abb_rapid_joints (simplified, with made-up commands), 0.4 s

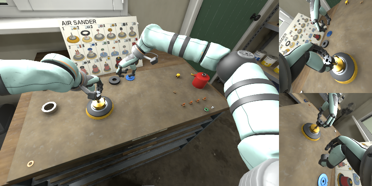R joints 92 60 -72 80 140 -73 -27, 599 -150 120, 0 0 -100, 17 98 0, 9, tips 14 25 91, 15 55 92, 5 37 62. L joints 107 48 -86 107 83 -65 78, 535 -6 114, 1 0 -100, -83 56 -1, 29, tips 13 -19 104, 20 -60 105, 6 -61 105. Torso joints 166. Base. Head -21 36. Camera 195 -32 477, 60 -29 -74, -35 -93 8
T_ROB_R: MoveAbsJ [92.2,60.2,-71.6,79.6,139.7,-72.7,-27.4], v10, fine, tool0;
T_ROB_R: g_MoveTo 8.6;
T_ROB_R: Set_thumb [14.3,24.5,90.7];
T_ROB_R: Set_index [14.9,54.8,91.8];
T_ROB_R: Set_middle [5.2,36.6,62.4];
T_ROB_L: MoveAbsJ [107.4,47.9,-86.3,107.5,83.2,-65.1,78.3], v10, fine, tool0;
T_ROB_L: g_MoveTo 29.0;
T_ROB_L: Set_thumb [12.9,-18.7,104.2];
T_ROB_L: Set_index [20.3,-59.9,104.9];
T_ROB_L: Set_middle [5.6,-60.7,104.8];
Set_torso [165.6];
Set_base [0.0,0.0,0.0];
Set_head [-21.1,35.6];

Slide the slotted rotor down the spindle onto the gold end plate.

T_ROB_R: g_MoveTo 8.5;
T_ROB_R: Set_thumb [14.2,24.6,90.7];
T_ROB_R: Set_index [14.0,54.8,91.4];
T_ROB_R: Set_middle [5.2,36.1,62.2];
T_ROB_L: MoveAbsJ [105.6,47.2,-86.8,107.4,80.4,-64.4,79.2], v50, fine, tool0;
T_ROB_L: g_MoveTo 14.1;
T_ROB_L: Set_thumb [13.5,-29.7,101.8];
T_ROB_L: Set_index [19.7,-54.6,103.9];
T_ROB_L: Set_middle [5.4,-54.0,102.9];
Set_base [0.0,0.1,0.0];
